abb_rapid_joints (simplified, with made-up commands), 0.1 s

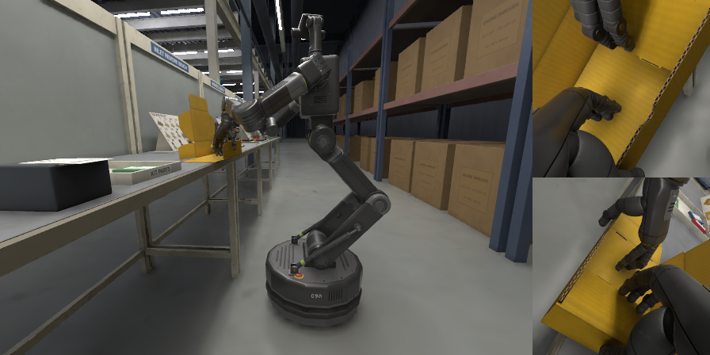R joints 47 22 -35 87 72 -89 -48, 481 -86 884, 0 0 -100, 4 100 0, 64, tips 15 14 125, 21 94 126, 4 92 126, -12 83 122, -28 76 109. L joints 54 26 -60 103 48 -92 35, 431 68 854, -30 16 -94, -84 42 34, 75, tips 17 -12 124, 21 -104 125, 4 -101 124, -13 -108 121, -28 -105 101. Torso joints 299. Base. Camera 102 1261 938, 12 -98 -18, -99 -11 -2
T_ROB_R: MoveAbsJ [46.9,22.5,-34.8,87.4,72.2,-89.4,-48.1], v10, fine, tool0;
T_ROB_R: g_MoveTo 64.0;
T_ROB_R: Set_thumb [15.3,14.1,124.6];
T_ROB_R: Set_index [21.0,93.8,125.8];
T_ROB_R: Set_middle [4.1,92.5,125.7];
T_ROB_R: Set_ring [-12.5,82.6,121.9];
T_ROB_R: Set_little [-27.9,76.0,109.2];
T_ROB_L: MoveAbsJ [53.9,26.0,-60.5,103.1,48.1,-92.1,35.1], v10, fine, tool0;
T_ROB_L: g_MoveTo 75.4;
T_ROB_L: Set_thumb [16.7,-11.7,123.8];
T_ROB_L: Set_index [20.8,-103.7,124.9];
T_ROB_L: Set_middle [4.1,-100.5,123.9];
T_ROB_L: Set_ring [-12.7,-108.2,120.8];
T_ROB_L: Set_little [-28.4,-105.3,101.5];
Set_torso [299.4];
Set_base [0.0,0.0,0.0];

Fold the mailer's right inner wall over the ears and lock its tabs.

T_ROB_R: MoveAbsJ [47.3,22.5,-35.3,87.3,71.7,-89.9,-48.0], v30, fine, tool0;
T_ROB_R: g_MoveTo 61.9;
T_ROB_R: Set_thumb [15.3,17.0,124.6];
T_ROB_R: Set_index [21.0,94.4,125.7];
T_ROB_R: Set_middle [4.1,92.4,125.8];
T_ROB_R: Set_ring [-12.4,77.6,121.9];
T_ROB_R: Set_little [-27.9,71.0,109.2];
T_ROB_L: MoveAbsJ [53.9,25.5,-61.0,101.5,48.8,-93.0,34.7], v80, fine, tool0;
T_ROB_L: g_MoveTo 75.7;
T_ROB_L: Set_thumb [16.6,-12.5,123.8];
T_ROB_L: Set_index [20.7,-105.2,124.7];
T_ROB_L: Set_middle [3.8,-101.5,124.2];
T_ROB_L: Set_ring [-12.6,-108.4,120.7];
T_ROB_L: Set_little [-28.4,-105.4,101.4];
Set_base [0.0,-0.1,0.0];
